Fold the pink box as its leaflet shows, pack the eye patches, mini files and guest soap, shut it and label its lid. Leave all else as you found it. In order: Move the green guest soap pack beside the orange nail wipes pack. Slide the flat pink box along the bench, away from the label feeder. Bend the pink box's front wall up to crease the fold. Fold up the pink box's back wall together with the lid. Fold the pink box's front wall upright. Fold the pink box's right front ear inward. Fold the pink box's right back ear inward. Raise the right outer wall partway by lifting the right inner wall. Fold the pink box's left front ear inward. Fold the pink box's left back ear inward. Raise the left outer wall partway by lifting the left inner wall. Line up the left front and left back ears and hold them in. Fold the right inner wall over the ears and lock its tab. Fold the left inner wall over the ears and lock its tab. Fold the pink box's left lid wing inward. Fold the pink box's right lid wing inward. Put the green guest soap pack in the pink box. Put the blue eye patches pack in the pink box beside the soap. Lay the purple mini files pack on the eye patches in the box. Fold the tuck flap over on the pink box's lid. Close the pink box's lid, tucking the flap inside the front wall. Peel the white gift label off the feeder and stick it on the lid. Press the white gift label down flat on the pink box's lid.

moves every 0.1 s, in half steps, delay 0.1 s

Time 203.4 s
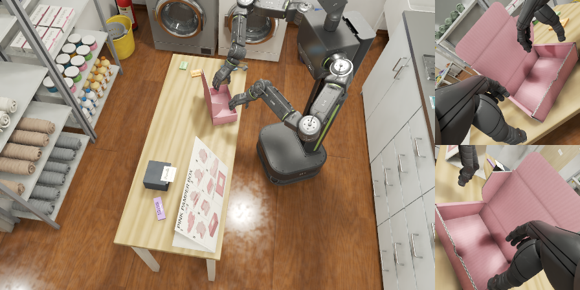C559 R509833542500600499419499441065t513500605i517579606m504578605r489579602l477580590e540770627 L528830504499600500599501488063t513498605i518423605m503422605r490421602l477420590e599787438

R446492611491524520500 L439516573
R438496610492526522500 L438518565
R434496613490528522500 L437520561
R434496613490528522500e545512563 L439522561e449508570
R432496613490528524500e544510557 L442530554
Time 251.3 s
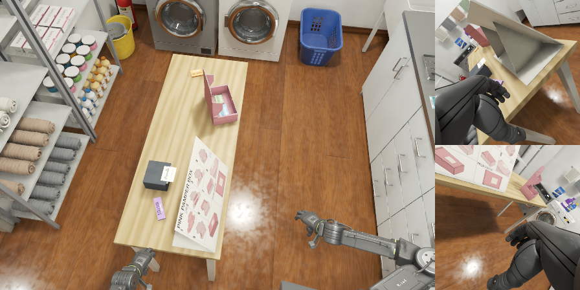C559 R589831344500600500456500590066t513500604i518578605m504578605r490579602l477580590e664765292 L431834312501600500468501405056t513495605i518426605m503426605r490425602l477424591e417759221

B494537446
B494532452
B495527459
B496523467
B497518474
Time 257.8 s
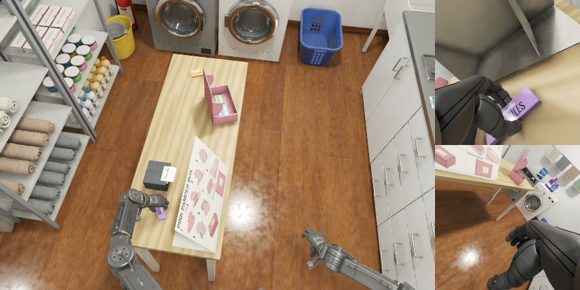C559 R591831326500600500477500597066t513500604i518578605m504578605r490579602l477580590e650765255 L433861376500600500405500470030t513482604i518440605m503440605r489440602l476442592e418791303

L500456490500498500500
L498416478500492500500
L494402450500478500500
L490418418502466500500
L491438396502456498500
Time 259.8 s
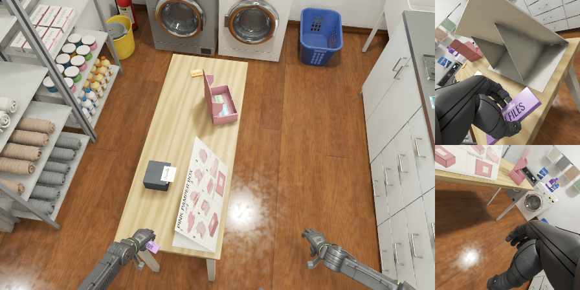C559 R591832326500600500477500597066t513500604i518578605m504578605r490579602l477580590e650764256 L429834330500600500447500415030t512483604i518440605m503440605r489440602l476442592e394759247

hold
R500498498
Lt501487497i499506499
hold
hold
hold
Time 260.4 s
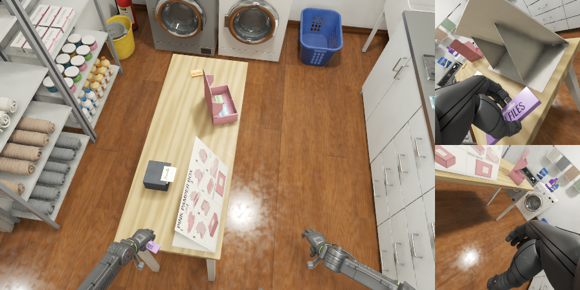C559 R590831326500600500477500597066t513500604i518578605m504578605r490579602l477580590e650764256 L429834330500600500447500415030t513482604i517440605m503440605r489440602l476442592e394759247

B501497504
B502493511
B503487519
B504482526
L504498497500500500500t499488498i500507499m500504499 B506476534
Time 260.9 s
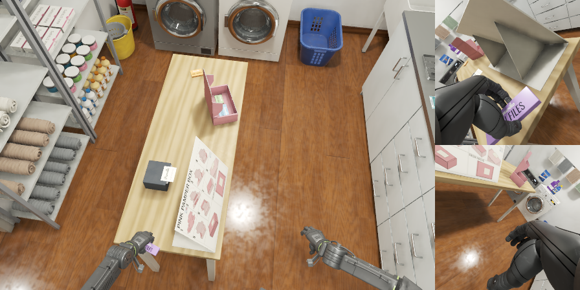C559 R590831329500600500473500596066t513500604i518578605m504578605r490579602l477580590e652764260 L429834327500600500451500413030t513482604i517440605m503440605r489440602l476442592e396759243

L504498497 B507472542
B509467549
R502500498 B510463555
B511459560
B512455566
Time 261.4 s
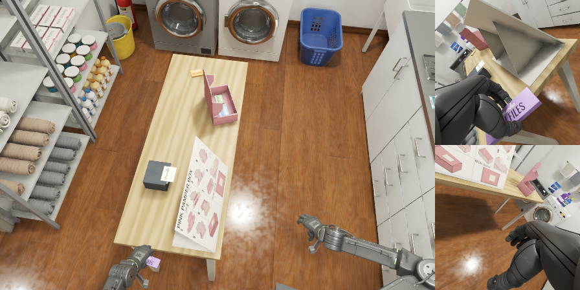C559 R589831343500600500457500590066t513500604i518578605m504578605r490579602l477580590e661764283 L430834312500600500466500406030t513483604i517440605m503440605r489440602l476442592e411759226

B514452571
B515449576
B516447579
B517445582
B517444584
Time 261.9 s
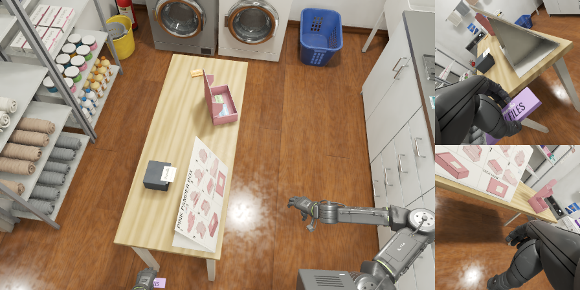C559 R583831363500600500435500576066t513500604i518578605m504578605r490579602l477580590e668764324 L438834291500600500493500400030t513483604i517440605m503440605r489440602l476442592e441759204

B517443586
B517443586
B518442586
B518443585
B517444584
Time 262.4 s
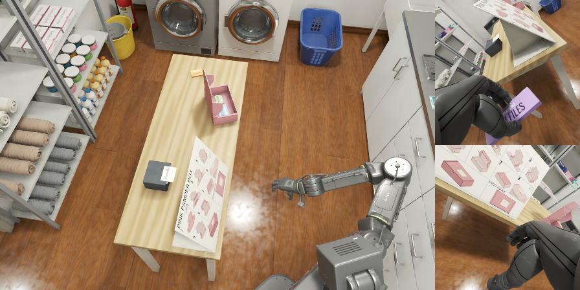C559 R568831384500600500414500552066t513500604i518578605m504578605r490579602l477580590e662764373 L453834271500600500524500403030t513483604i517440605m503440605r489440602l476442592e483759189

B516445582
B515447579
B515450575
B514453570
B513456565
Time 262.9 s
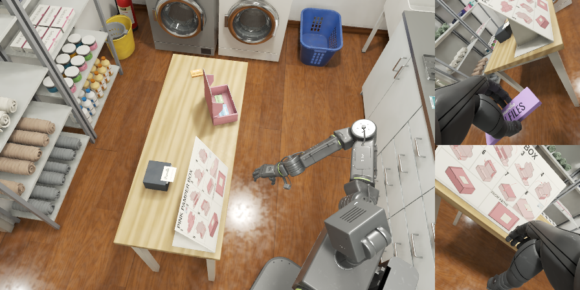C559 R550831398500600500403500525066t513500604i518578605m504578605r490579602l477580590e642764415 L472834257500600500551500414030t513483604i517440605m503440605r489440602l476442592e525759187

B511459560
B510463554
B508468548
B507473541
B506478534
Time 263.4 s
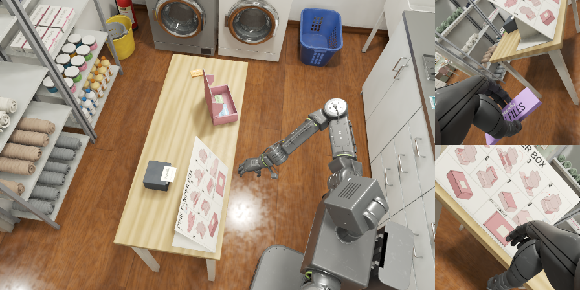C559 R535832405500600500400500505066t513500604i518578605m504578605r490579602l477580590e621764441 L487834251500600500567500426030t513483604i517440605m503440605r489440602l476442592e555759193

B505482526
B503488518
B501493510
B500497503
B500496501
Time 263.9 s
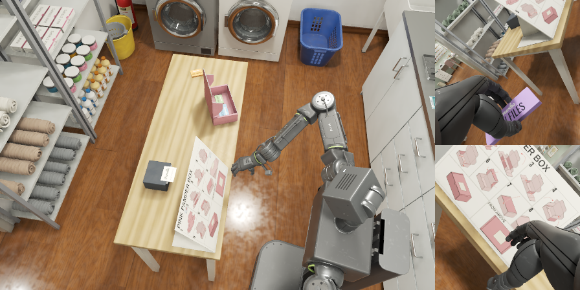C559 R529832406500600500400500497066t513500604i518578605m504578605r490579602l477580590e610764450 L493834249500600500573500431030t513483604i517440605m503440605r489440602l476442592e567759197

B499492502
B499487504
B499482506
B499477507
B498472509
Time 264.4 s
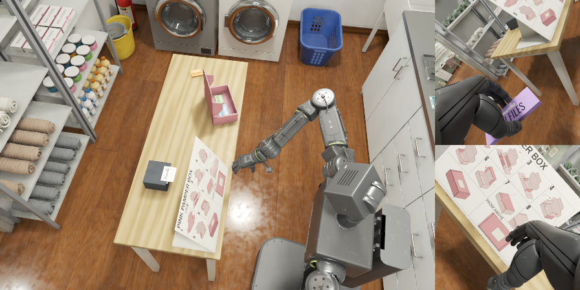C559 R530831410500600500400500496066t513500604i518578605m504578605r490579602l477580590e611765455 L496834253500600500573500432030t513483604i517440605m503440605r489440602l476442592e570759202

B498468510
B498464512
B497459513
B497455514
B497452516
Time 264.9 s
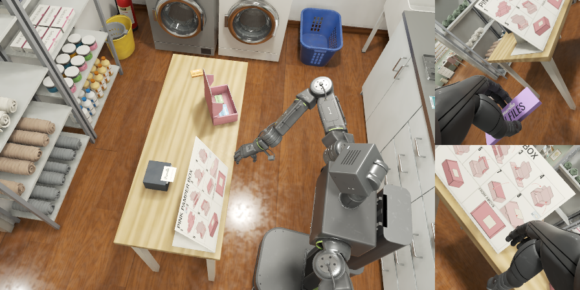C559 R533831424500600500400500492066t513500604i518578605m504578605r490579602l477580590e612764471 L505834265500600500576500435030t513483604i517440605m503440605r489440602l476442592e581759217

B497448517
B497444518
Lt498487498i501507499 B497441519
B496439520
B496436521
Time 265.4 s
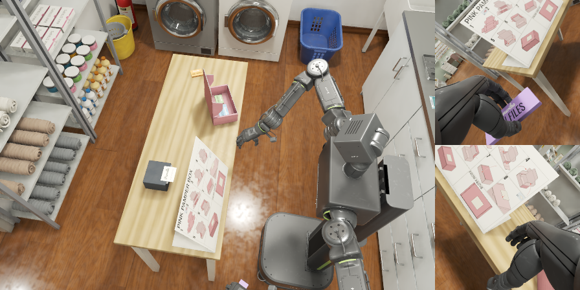C559 R537831446500600500401500486066t513500604i518578605m504578605r490579602l477580590e612764497 L519834286500600500580500440030t512483605i518440605m503440605r489440602l476442592e597759241

B496433521
Lt500486497 B496430522
B496428523
B497427524
B497426524
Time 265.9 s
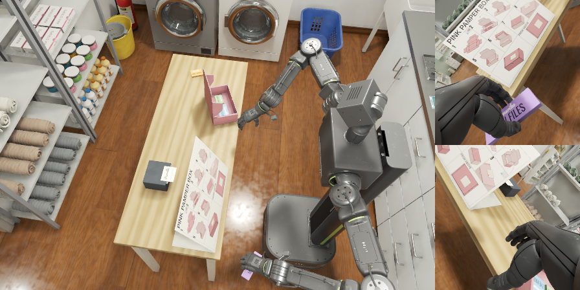C559 R540831474500600500403500478066t513500604i518578605m504578605r490579602l477580590e610764530 L535834313500600500585500447030t511483605i518441605m503440605r489440602l476442592e616759274

B496425524
Lt501486497r501502500 B496424524
B496423525
B496423525
B495423525
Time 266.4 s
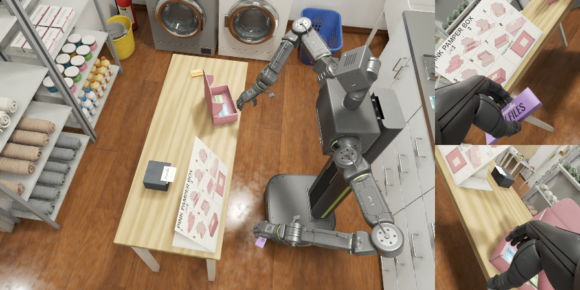C559 R539831505500600500405500469066t513500604i518578605m504578605r490579602l477580590e605764567 L550834344500600500589500455030t512483605i518440606m503440605r490440602l476442592e633759312

B496424524
B496424524
Lt502487497i499506498r500503499 B496425524
B496427524
B496429523
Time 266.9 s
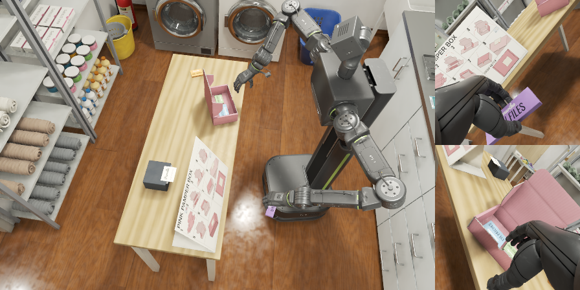C559 R537831536500600500408500461066t513500604i518578605m504578605r490579602l477580590e597764603 L561834376500600500593500463030t513483605i518440605m503440605r490440602l476442592e648759352

B496430522
B496432522
B497435521
B497438520
Lt499487498i500507499r500501500 B497441519
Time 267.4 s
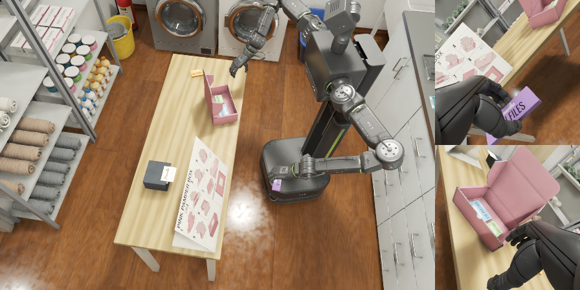C559 R532831563500600500412500453066t513500604i518578605m504578605r490579602l477580590e586764635 L569834406500600500596500471030t514483605i517440605m503440605r490441602l476442592e658759389

B497444518
B497447517
B497451516
B497455514
B497459513
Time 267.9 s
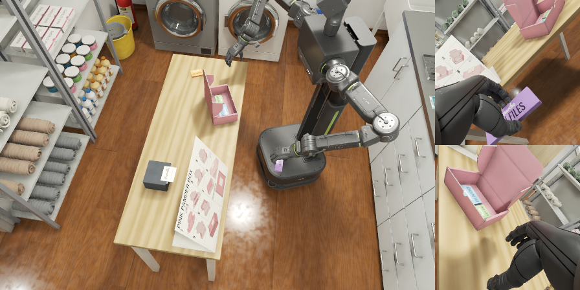C559 R527831584500600500415500448066t513500604i518578605m504578605r490579602l477580590e575764660 L574834429500600500597500477030t513483605i517440605m503440605r490440602l476442592e663759419

B497463512
B498467511
B498472509
B499476508
B499481506
